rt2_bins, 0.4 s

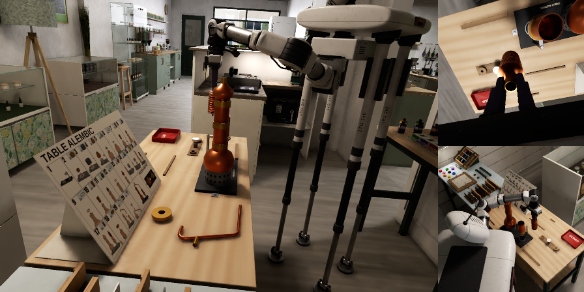R 618 -295 332, 0 0 -100, 71 70 0, 17. Base. Camera 1415 631 511, -63 -69 -35, -75 66 6

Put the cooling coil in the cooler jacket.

0 148 188 168 128 128 128 231 128 128 128
